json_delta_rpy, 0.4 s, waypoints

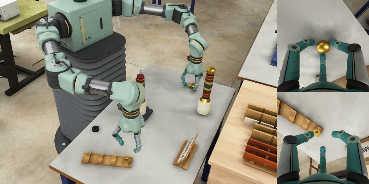R 631 -315 93, 0 0 -100, 78 63 0, 55, tips 0 -35 146, 31 18 147, -31 18 147. L 561 255 16, 0 0 -100, 18 98 0, 50, tips 0 33 146, 29 -17 147, -28 -16 147. Base. Camera 1112 -852 888, -51 61 -61, 76 65 1

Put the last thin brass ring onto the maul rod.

{"right": {"position": {"x": 3.9, "y": -27.3, "z": -56.3}, "rotation": {"roll": -0.2, "pitch": -0.3, "yaw": -3.3}, "grip": 0.38, "thumb": {"thumb_x": 0.0, "thumb_y": 0.7, "thumb_z": -0.1}, "index": {"index_x": -0.1, "index_y": 0.0, "index_z": 0.1}, "middle": {"middle_x": 0.1, "middle_y": 0.1, "middle_z": 0.1}}, "left": {"position": {"x": 0.1, "y": -0.1, "z": -0.1}, "thumb": {"thumb_x": 0.0, "thumb_y": 0.0, "thumb_z": -0.1}, "index": {"index_x": 0.1, "index_y": 0.0, "index_z": 0.1}, "middle": {"middle_x": -0.4, "middle_y": -0.2, "middle_z": 0.0}}}
